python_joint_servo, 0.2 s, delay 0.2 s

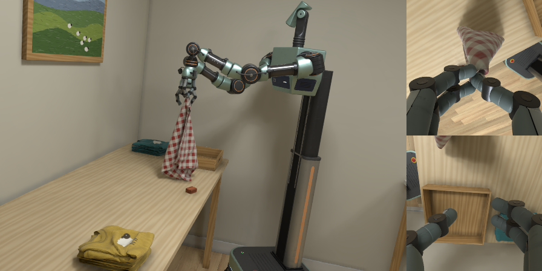R joints 51 -13 65 -9 -115 24, 634 -132 389, 2 0 -100, 95 -31 2, 41, tips 0 -30 145, 12 29 147, -12 28 147. L joints 69 -16 42 -7 -110 43, 673 80 455, 1 0 -100, -86 -51 -1, 0, tips 0 5 142, 12 -6 144, -12 -5 144. Torso joints 941. Base. Camera 1087 2003 646, -26 -95 -19, -96 24 12
right.servo_j([0.883, -0.224, 1.130, -0.165, -2.000, 0.417])
right.gripper.move(0.041)
right.move_thumb(0.000, -0.030, 0.145)
right.move_index(0.012, 0.029, 0.147)
right.move_middle(-0.012, 0.028, 0.147)
left.servo_j([1.196, -0.279, 0.734, -0.116, -1.926, 0.748])
left.gripper.move(0.000)
left.move_thumb(0.000, 0.005, 0.142)
left.move_index(0.012, -0.006, 0.144)
left.move_middle(-0.012, -0.005, 0.144)
torso.move(0.941)
base.move(0.000, 0.000, 0.000)

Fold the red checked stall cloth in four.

right.servo_j([0.883, -0.224, 1.131, -0.165, -2.004, 0.417])
right.gripper.move(0.042)
right.move_middle(-0.012, 0.029, 0.147)
left.servo_j([1.195, -0.280, 0.738, -0.117, -1.928, 0.748])
left.move_thumb(0.000, -0.013, 0.132)
left.move_index(0.012, 0.009, 0.137)
left.move_middle(-0.012, 0.009, 0.137)
